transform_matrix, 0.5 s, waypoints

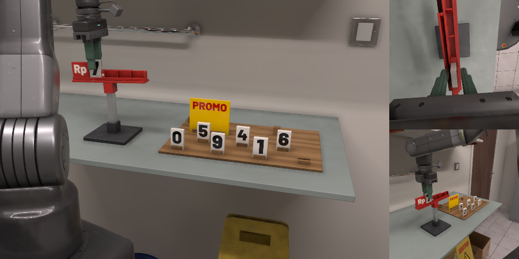R 501 282 210, 1 -5 -100, -96 -28 0, 26. Camera -308 -535 419, 81 49 -34, 52 -85 2
matrix: 0.282 -0.959 0.013 0.501 -0.958 -0.283 -0.054 0.282 0.055 0.002 -0.998 0.210; gripper: 0.026

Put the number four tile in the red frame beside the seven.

matrix: 0.282 -0.959 0.013 0.500 -0.958 -0.282 -0.054 0.283 0.055 0.002 -0.998 0.226
